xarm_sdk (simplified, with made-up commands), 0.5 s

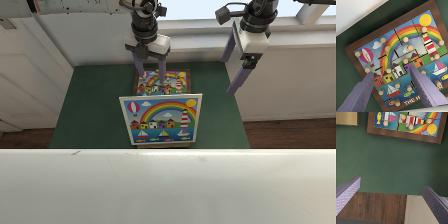R 484 -200 136, 0 0 -100, 100 -3 0, 128. L 521 61 81, 0 0 -100, -37 -93 0, 73. Base. Head 0 62. Camera 134 0 524, 47 0 -88, 0 -100 0
right.set_servo_cartesian([484.4, -200.3, 136.5, 179.9, -0.3, 88.1])
right.set_gripper_position(850)
left.set_servo_cartesian([520.9, 60.7, 81.4, 179.9, 0.1, -21.5])
left.set_gripper_position(484)
base.move(0.0, 0.0, 0.0)
head.move(0.0, 62.0)

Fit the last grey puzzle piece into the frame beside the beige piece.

right.set_servo_cartesian([484.3, -200.2, 136.5, 179.9, -0.2, 88.1])
left.set_servo_cartesian([516.5, 162.2, 128.4, 179.9, 0.1, -21.5])
left.set_gripper_position(847)
base.move(0.2, 0.0, 0.0)
head.move(-0.1, 61.9)
